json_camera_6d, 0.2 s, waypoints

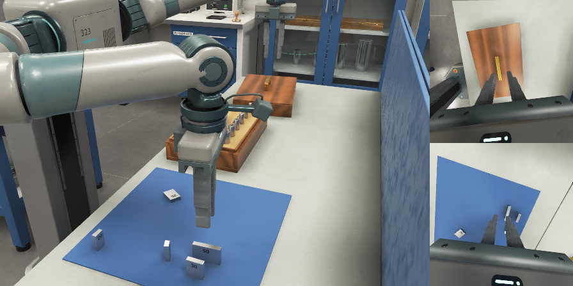R -16 121 644, -1 89 46, -21 45 -87, 21. L 198 -305 1308, 0 89 45, 97 11 -21, 32. Base. Camera 484, 0 -89 -45
{"right": {"position": [-0.016, 0.121, 0.644], "rotation": [0.978, 0.101, -0.184, -0.210, 0.448, -0.869], "gripper": 0.021}, "left": {"position": [0.198, -0.305, 1.308], "rotation": [0.235, -0.439, 0.867, 0.972, 0.107, -0.209], "gripper": 0.032}, "base": [0.000, 0.000, 0.000]}

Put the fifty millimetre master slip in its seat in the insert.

{"right": {"position": [-0.014, 0.154, 0.637], "rotation": [0.958, 0.127, -0.256, -0.286, 0.433, -0.855], "gripper": 0.021}, "left": {"position": [0.198, -0.305, 1.308], "rotation": [0.235, -0.438, 0.868, 0.972, 0.108, -0.209], "gripper": 0.032}, "base": [0.000, 0.000, 0.000]}
